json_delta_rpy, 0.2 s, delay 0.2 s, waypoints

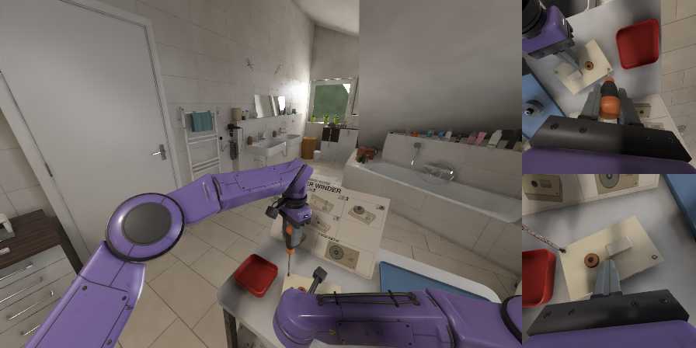R 489 -42 56, 65 -21 -73, -31 -95 0, 0. L 573 27 206, 1 -1 -100, 73 69 0, 29. Base. Camera 137 21 590, 90 21 -38, 23 -97 0

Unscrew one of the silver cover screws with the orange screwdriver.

{"right": {"position": {"x": 0.7, "y": -2.3, "z": -10.0}, "rotation": {"roll": 0.4, "pitch": 1.8, "yaw": -0.6}}, "left": {"position": {"x": 1.4, "y": 0.2, "z": -4.1}, "rotation": {"roll": 0.5, "pitch": 0.5, "yaw": 21.5}, "grip": 0.00}, "base": {"forward": 0.2, "left": 0.0, "turn_left": 0.0}}
